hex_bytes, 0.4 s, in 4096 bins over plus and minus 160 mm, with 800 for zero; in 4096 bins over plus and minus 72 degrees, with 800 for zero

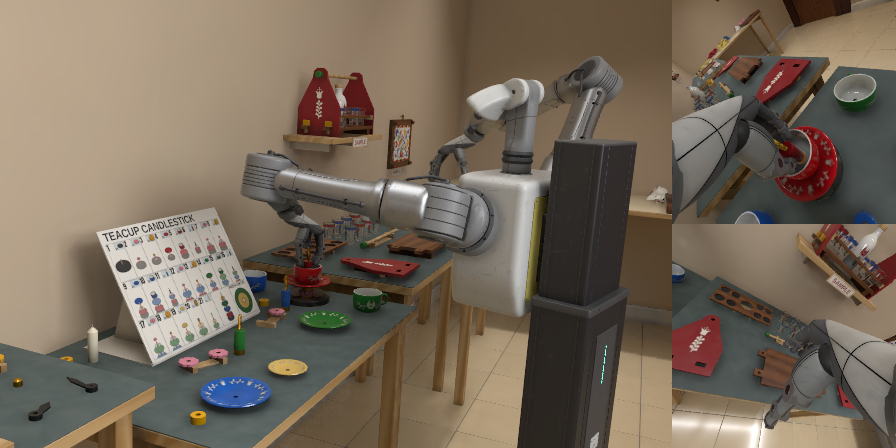R 365 238 2115, 0 100 0, -76 0 65, 104, tips 9 -10 133, 25 112 135, 7 113 135, -11 113 131. L -56 457 1849, -1 100 -2, -73 -2 -69, 29, tips 15 -28 134, 26 -73 135, 7 -72 135, -11 -44 68. Base. Camera 570, 1 19 98, 100 -5 0

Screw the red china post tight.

8008008008008008000008008008008008008008008008008008008007EA7FE7F38008004CBB8A800800800800800800800800800800800800800800800
